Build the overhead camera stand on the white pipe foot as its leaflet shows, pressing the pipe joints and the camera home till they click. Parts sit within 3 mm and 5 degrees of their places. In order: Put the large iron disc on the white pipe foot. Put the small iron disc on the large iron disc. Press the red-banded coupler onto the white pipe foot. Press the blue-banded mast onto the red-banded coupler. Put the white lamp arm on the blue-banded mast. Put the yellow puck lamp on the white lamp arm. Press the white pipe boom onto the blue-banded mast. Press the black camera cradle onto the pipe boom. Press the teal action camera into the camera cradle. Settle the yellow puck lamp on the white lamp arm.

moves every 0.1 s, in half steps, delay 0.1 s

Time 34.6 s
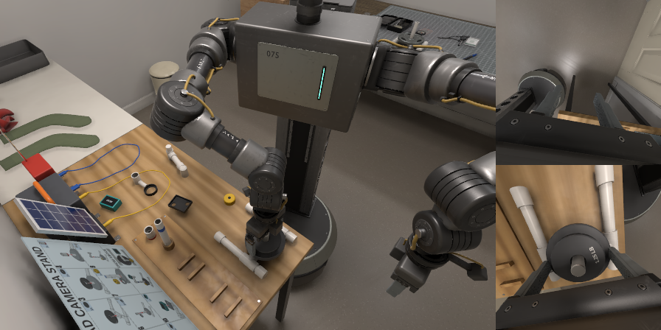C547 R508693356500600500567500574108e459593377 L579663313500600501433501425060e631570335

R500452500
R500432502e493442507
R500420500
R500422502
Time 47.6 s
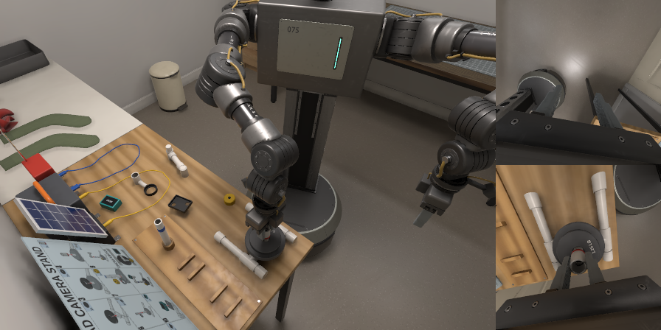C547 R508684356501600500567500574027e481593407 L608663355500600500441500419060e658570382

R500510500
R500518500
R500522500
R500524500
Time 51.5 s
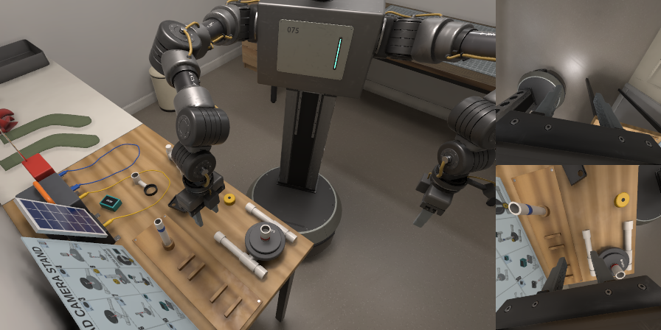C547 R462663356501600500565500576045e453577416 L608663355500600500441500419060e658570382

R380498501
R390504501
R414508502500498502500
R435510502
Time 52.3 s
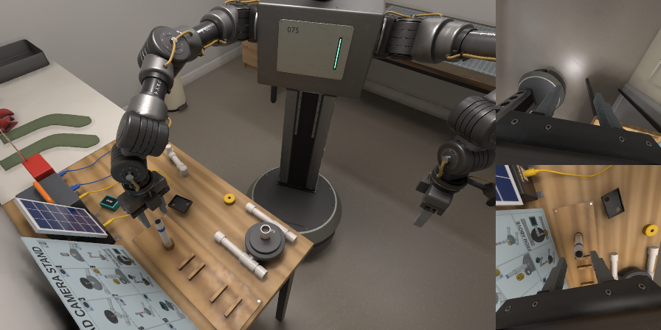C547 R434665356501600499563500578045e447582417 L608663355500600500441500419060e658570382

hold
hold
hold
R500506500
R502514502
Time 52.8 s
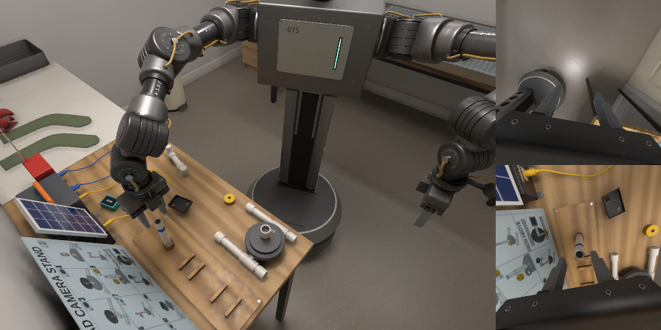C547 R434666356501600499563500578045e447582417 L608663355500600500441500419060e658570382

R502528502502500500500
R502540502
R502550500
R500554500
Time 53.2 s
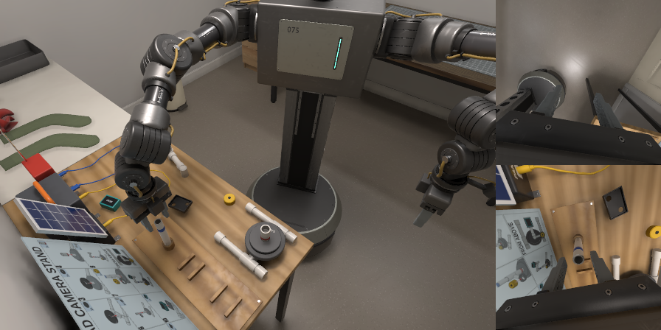C547 R434673357500600501563499578045e448587416 L608663355500600500441500419060e658570382

R500554500
R500550500
R500538500500500502500
R500526500
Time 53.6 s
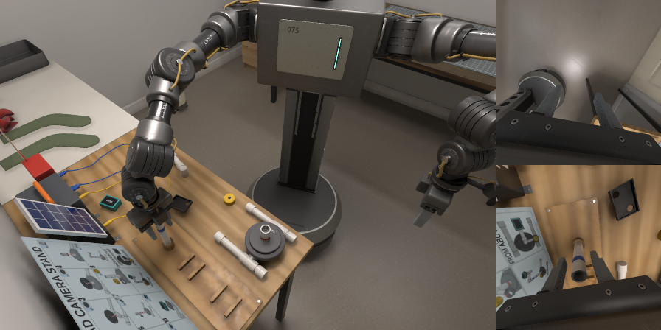C547 R434683357500600501563499578045e449595415 L608663355500600500441500419060e658570382

R500512500
hold
hold
R500498500500500500460
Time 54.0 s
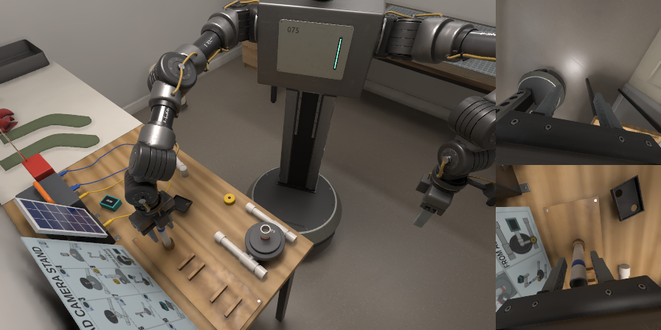C547 R434685357500600501563500578045e449596415 L608663355500600500441500419060e658570382

R500500500500500500460
R500500500500500500460
hold
hold
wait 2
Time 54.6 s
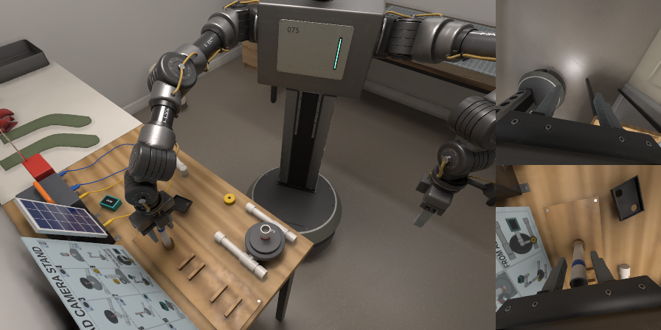C547 R434685357500600501563500578038e450596415 L608663355500600500441500419060e658570382

R500500500500500500469
hold
hold
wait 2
R500492500
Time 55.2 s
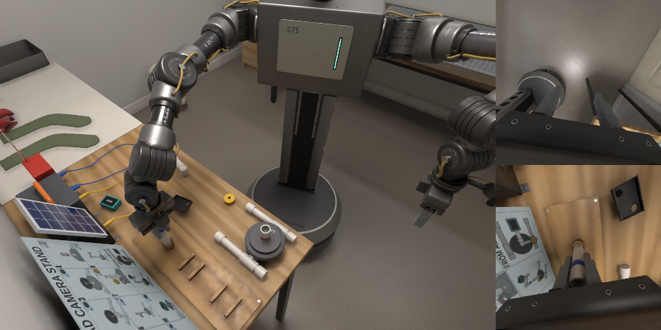C547 R434685357500600501563500578021e450596415 L608663355500600500441500419060e658570382

R500480500
R502462500
R506448501
R520438502
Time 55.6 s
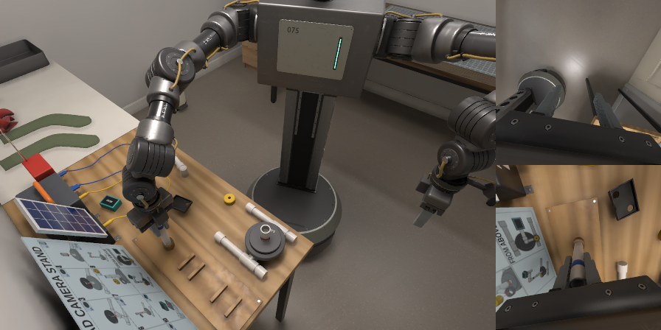C547 R435678357500600500563500578021e448591416 L608663355500600500441500419060e658570382

R536434501
R555438500
R573448500500502500500
R592462499
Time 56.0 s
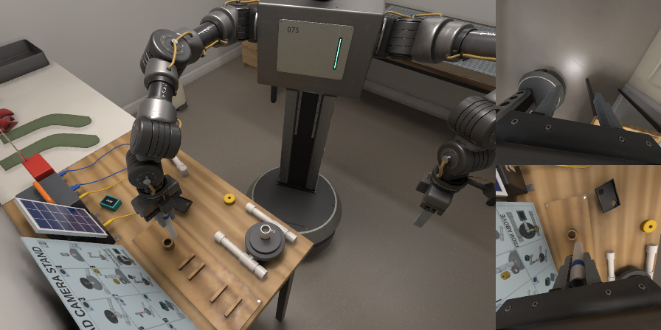C547 R445666357500600500563500577021e448581417 L608663355500600500441500419060e658570382

R604472500
R610476499500502498500
R612478499e545472486
R612478499e554474484
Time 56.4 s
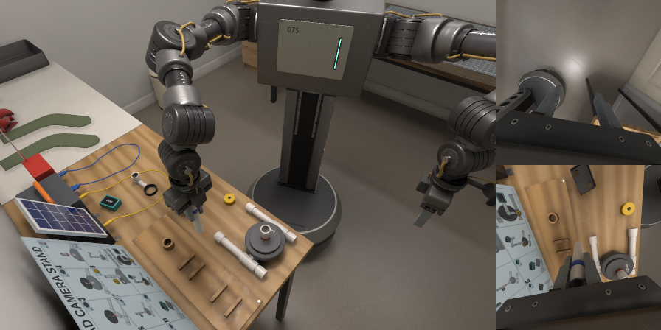C547 R470660356500600500564500576021e455576415 L608663355500600500441500419060e658570382

R612478499500502500500e560476485
R612478499e566474486
R610480499500502500500e570478487
R602484499e568490487
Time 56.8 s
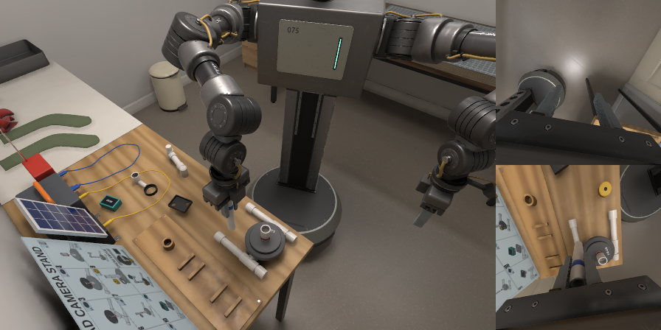C547 R490656356499600500565500576021e468571412 L608663355500600500441500419060e658570382

R592492499500502498500e559500489
R571498500
R553502498
R533506500
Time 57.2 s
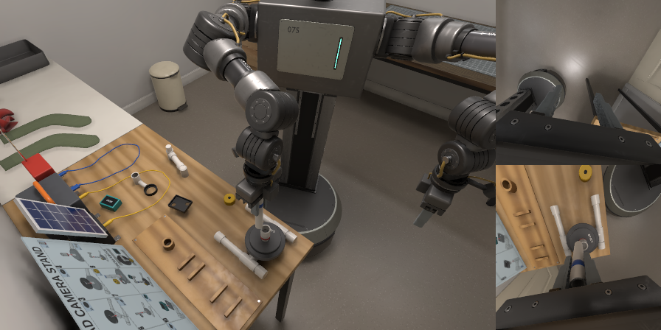C547 R505655356500600501566500575021e479572410 L608663355500600500441500419060e658570382

R516506499
R506506501
hold
hold
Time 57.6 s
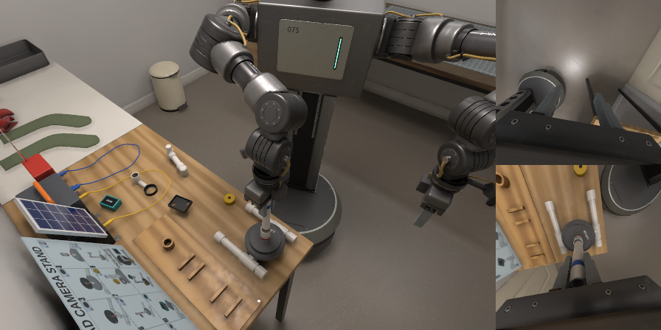C547 R508657356500600500566500575021e481573410 L608663355500600500441500419060e658570382

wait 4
R500502500
R500506500500500502500
R500510500
R500512500
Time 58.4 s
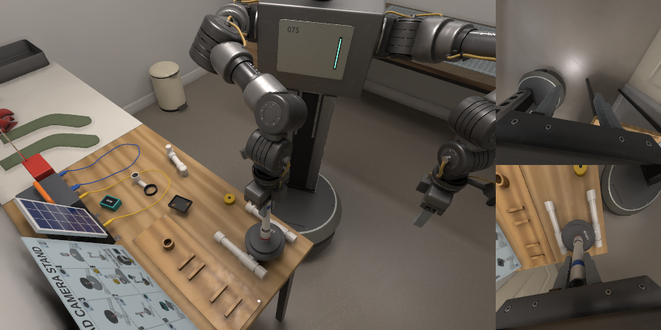C547 R508657356500600500566500575021e481573410 L608663355500600500441500419060e658570382

R500514500
R500512500
R498512500
R500512500
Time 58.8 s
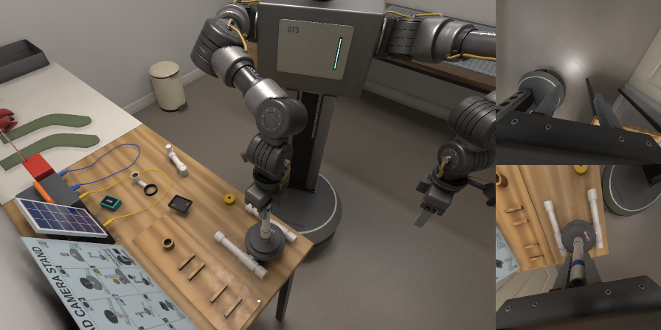C547 R508660356499600500566500575021e481575409 L608663355500600500441500419060e658570382

R500512500
R500510500
hold
hold
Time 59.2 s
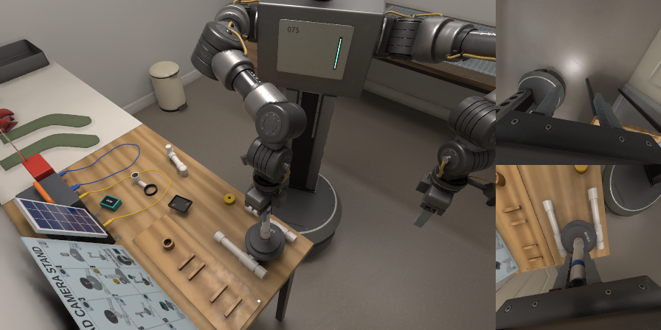C547 R508662356499600500566500575021e481577409 L608663355500600500441500419060e658570382

hold
R500504500
R500510500
R500518500
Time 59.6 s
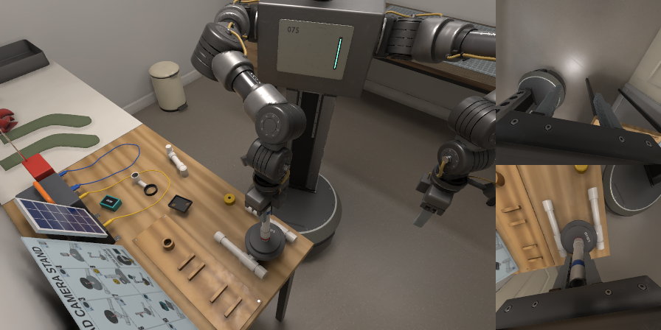C547 R508663356499600500566500575021e481577409 L608663355500600500441500419060e658570382

R500522500
R500524500
R500528500
hold
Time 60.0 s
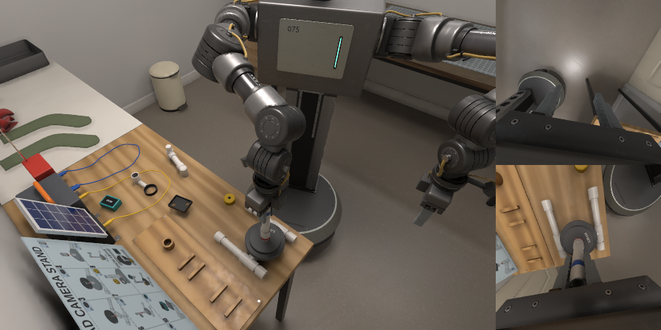C547 R508664356499600500566500575021e481578409 L608663356500600500441500419060e658570382

hold
R500524498
R500518498
R500510500
R500502500
R500496500
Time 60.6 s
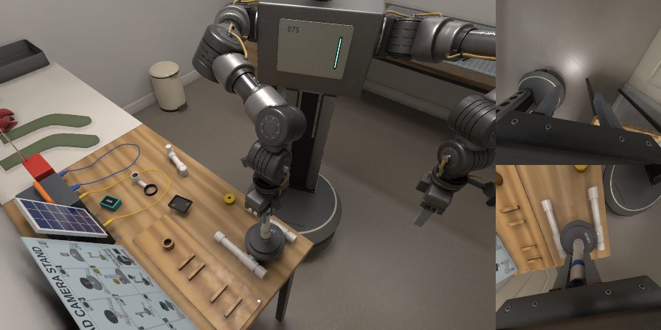C547 R508664356499600500566500575021e481578409 L608663355500600500441500419060e658570382

R500492500
hold
hold
R500492500500500502515
hold
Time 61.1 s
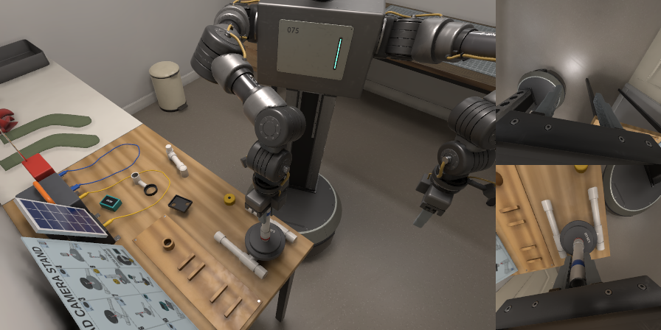C547 R508664356499600501566500575021e481578409 L608663355500600500441500419060e658570382

hold
R500496502500500500500
hold
hold
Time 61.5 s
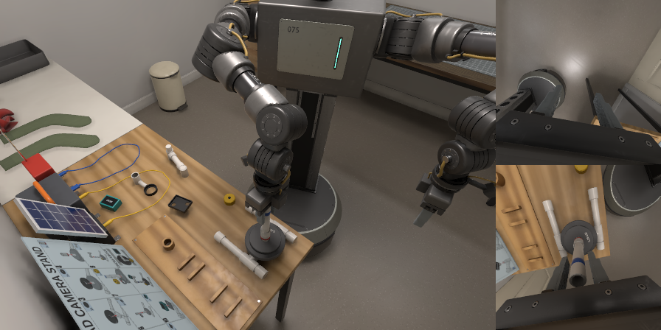C547 R508663356499600500566500575036e481577409 L608663355500600500441500419060e658570382

hold
hold
R500490500
R500476500
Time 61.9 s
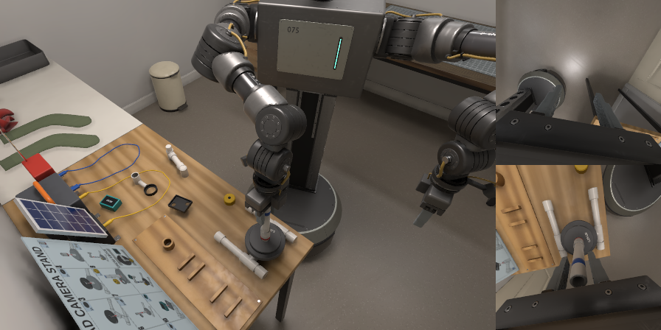C547 R508663356499600500566500575036e481577409 L608663355500600500441500419060e658570382

R500454500
R500436502e506452511
R495416503e511430518
R490404508e508426522
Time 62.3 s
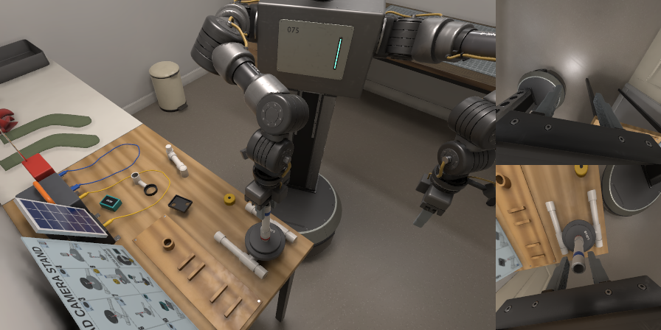C547 R507653356499600500566500575036e482568411 L608663355500600500441500419060e658570382

R477416516502500502500e495434524
R456442526503500505500e479442524
R432476538507498505500e455458524
R415506549509498508500e435478520
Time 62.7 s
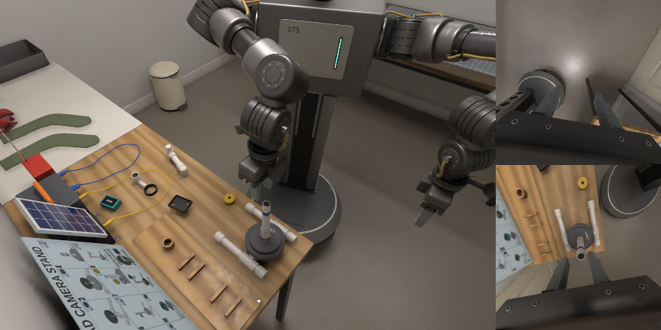C547 R501638360497600502566501575036e478555416 L609663355500600500441500419060e658570382

R400532556508498510500e419496517
R392548561508498510500e413506518
R388556564510498510500
R390554564510498510500
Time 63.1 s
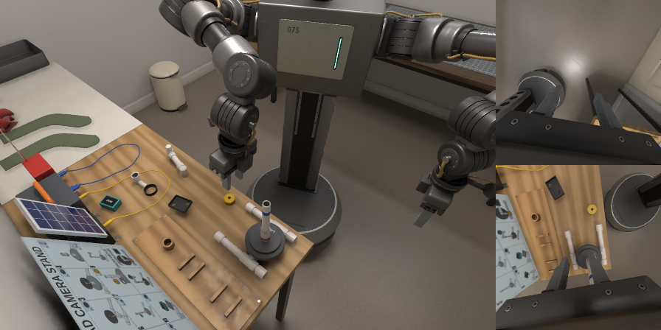C547 R478646373489599508565501576036e460556420 L608663355500600500441500419060e658570382

R390554564510498510500
R390554564510496512500
R390554564510496512500
R387554566508498512500
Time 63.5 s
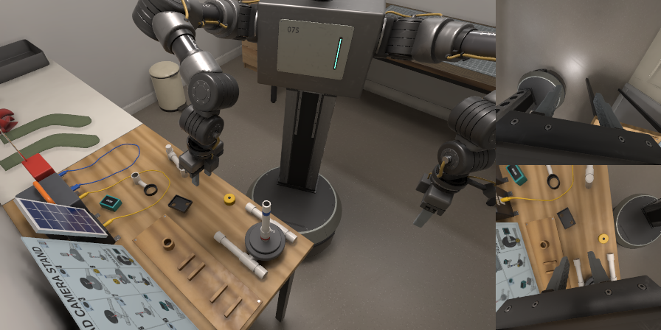C547 R458656384482597514563500578036e445561425 L608663355500600500441500419060e658570382

R388554564508498510500
R388554564508498510500
R390556564510498512500e450528527
R388554564510498512500
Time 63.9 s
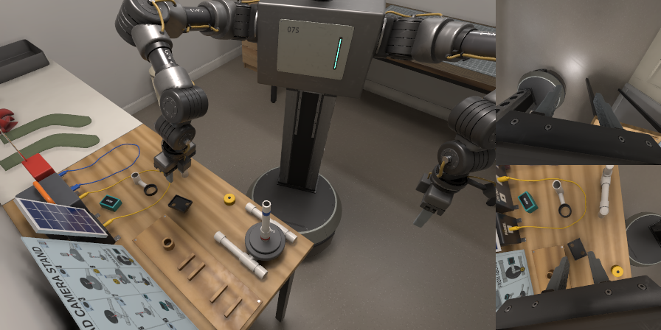C547 R435667397476595519562500579036e432567431 L608663355500600500441500419060e658570382

R390552562508496512500
R390554562508496512500e446544534
R397556559508498512500e446558534
R408554554506498509500e455556530
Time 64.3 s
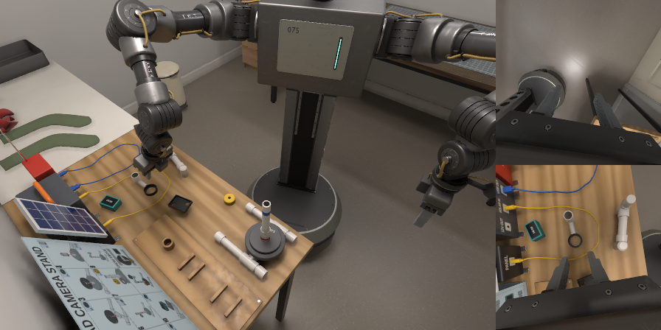C547 R413679410468591525560500580036e422577438 L608663355500600500441500419060e658570382

R427546543504498509500e464548528
R445538532505498507500e473546521
R466528520e483536513
R482520511502500502500e493522505
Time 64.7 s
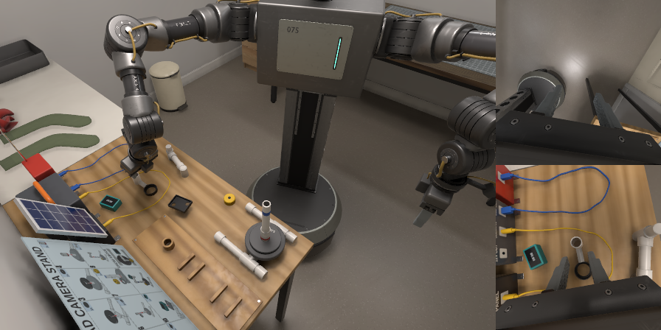C547 R399688418463589528559500581036e416586442 L608663355500600500441500419060e658570382

R493510503
hold
hold
hold
hold
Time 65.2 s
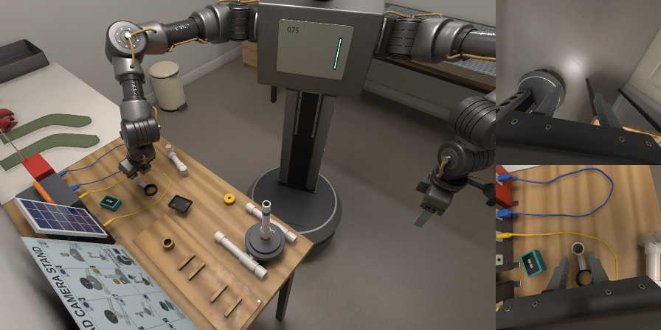C547 R397690419462588528559500580036e415587442 L608663355500600500441500419060e658570382

R500506500
R500514498
R502530498e501528496
R502542498e496540499
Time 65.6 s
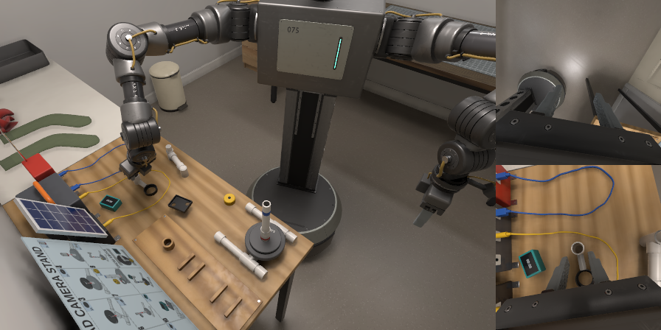C547 R397694419462588528559500580036e416589442 L608663355500600500441500419060e658570382

R502550502500498500500e496548499
R500550500e503542494
R500540500e503536496
R500524498
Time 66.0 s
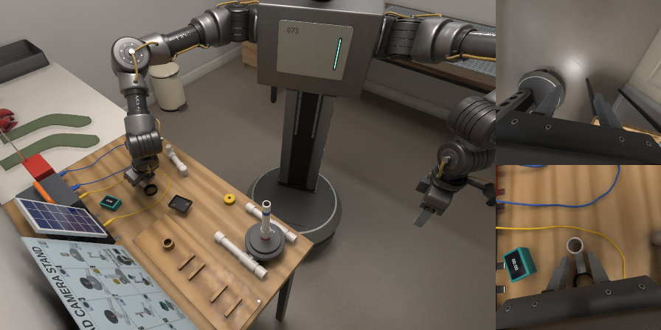C547 R397703419462588528559500581036e416598441 L608663355500600500441500419060e658570382

R500510500
hold
hold
R500500500500500500464
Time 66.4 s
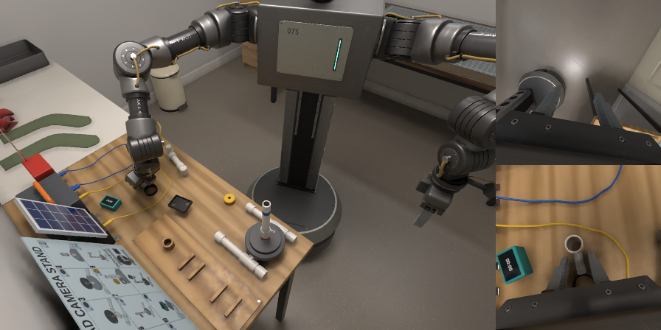C547 R397704419462588528559500581036e416600441 L608663355500600500441500419060e658570382

hold
hold
hold
hold
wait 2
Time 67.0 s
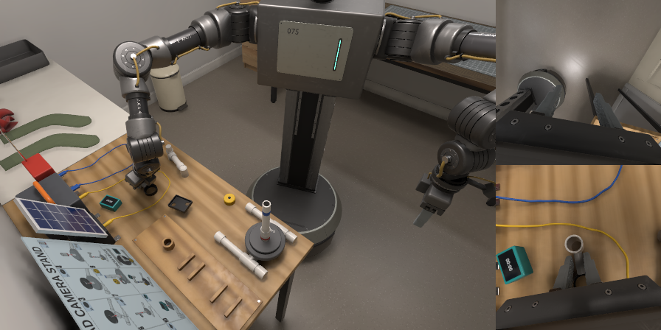C547 R397704419462588528559500581015e416600441 L608663355500600500441500419060e658570382

hold
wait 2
R500492500
R502482500
R507468497500498500500
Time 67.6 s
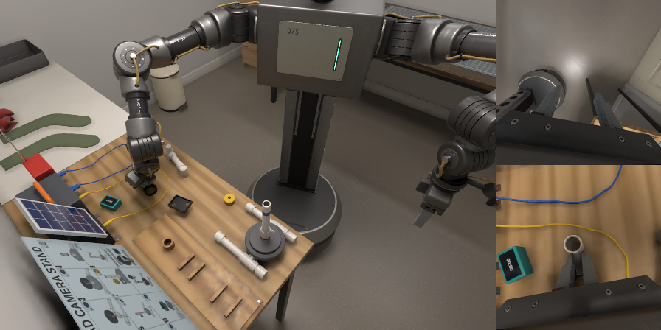C547 R398702419462588528558500581014e416599441 L608663355500600500441500419060e658570382

R516458491500494500500
R532448484500488500500
R547442477500482500500
R565444468500476500500
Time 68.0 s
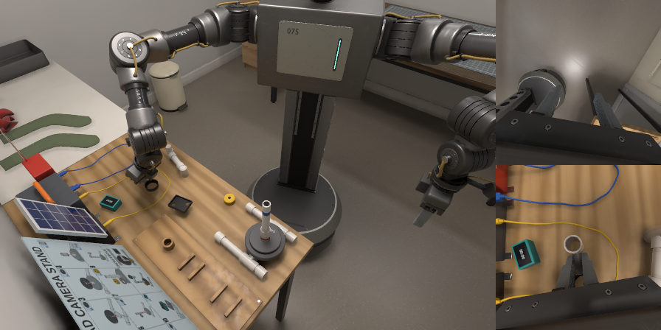C547 R403693416460588524552500585014e416591441 L608663355500600500441500419060e658570382

R577448460500472500500
R586452454500468500500e550452455
R589456452502466500500e563446447
R593456453502466500500e564450451
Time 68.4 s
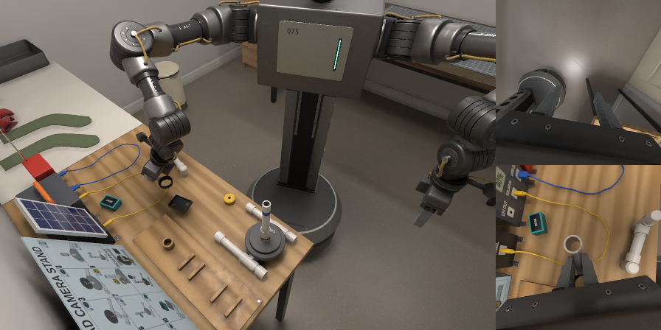C547 R420683407455588515532500595014e425582433 L608663355500600500441500419060e658570382

R593456453500466500500e563456457
R593456453500466500500e573444459
R591458452500466500500e577448462
R591458452500466500500e571458469
